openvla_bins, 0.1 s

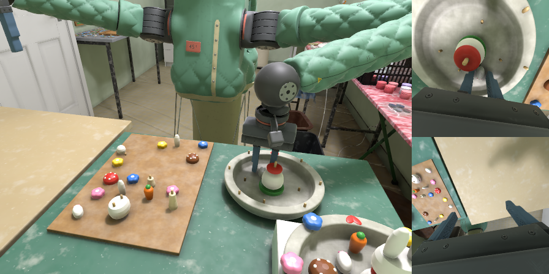R -450 -196 537, -1 86 51, -97 -14 21, 110. L 138 75 615, -1 86 51, -94 -18 28, 27. Camera 406, 1 -86 -51

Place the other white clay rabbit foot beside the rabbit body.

128 128 128 128 128 128 255 128 124 125 128 127 127 64
